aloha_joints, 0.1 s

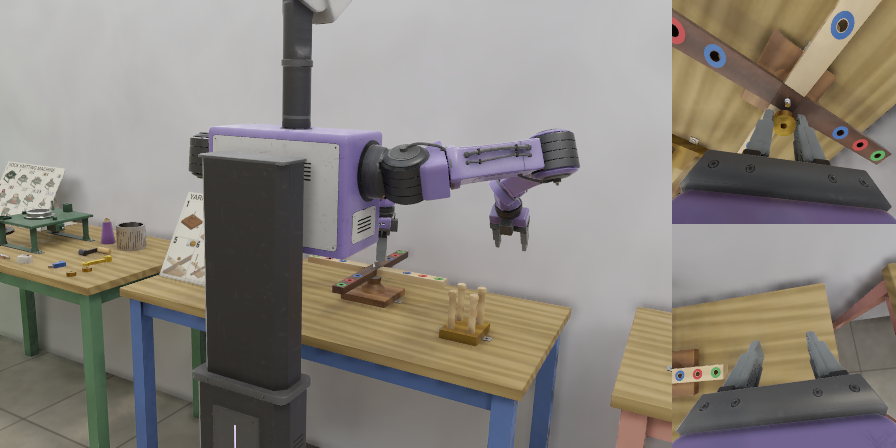R joints 115 64 48 102 57 49 36, 613 -350 227, 57 1 -82, 1 -100 0, 61. L joints 84 6 76 52 68 89 131, 604 33 136, 0 0 -100, 93 36 0, 31. Torso joints 833. Base. Camera -1079 -696 636, 86 46 -22, 47 -88 3
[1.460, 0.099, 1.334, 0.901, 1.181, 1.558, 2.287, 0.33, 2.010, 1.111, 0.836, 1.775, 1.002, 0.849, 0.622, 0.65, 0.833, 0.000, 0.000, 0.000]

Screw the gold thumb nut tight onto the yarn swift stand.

[1.455, 0.095, 1.333, 0.892, 1.180, 1.553, 2.285, 0.00, 2.010, 1.112, 0.836, 1.776, 1.002, 0.848, 0.621, 0.65, 0.833, 0.000, 0.000, 0.000]
